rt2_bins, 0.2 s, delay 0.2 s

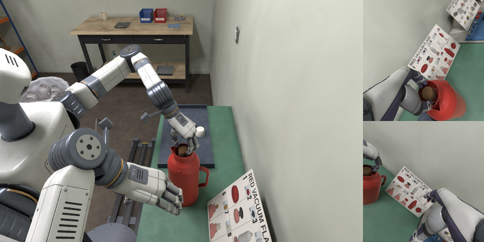R 406 -171 1252, 0 0 -100, 100 0 0, 96, tips 15 -12 123, 21 106 124, 4 106 125, -13 107 122, -28 104 102. L 495 100 1126, -1 0 -100, -81 59 1, 39, tips 15 -18 124, 24 -72 126, 6 -72 125, -10 -43 56, -22 -42 51. Base. Camera 469 -429 1716, 3 76 -65, 100 -5 -2

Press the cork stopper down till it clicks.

0 128 128 128 128 128 128 0 128 128 128 128 128 128 128 128 128 128 128 128 128 128 128 128 128 131 128 128 128 142 128 127 128 128 128 128 128 128 128 128 130 130 128 128 130 128 128 128
